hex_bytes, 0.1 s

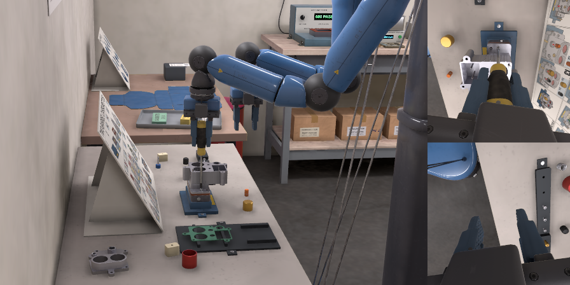R 110 569 2014, 0 100 0, -99 0 -14, 46. L -22 540 1749, 0 100 0, -100 0 4, 28. Base. Camera 746, 1 30 96, 100 -2 0

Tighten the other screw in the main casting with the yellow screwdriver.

8008008008008008008397FE8068158068017D9FFF800800800
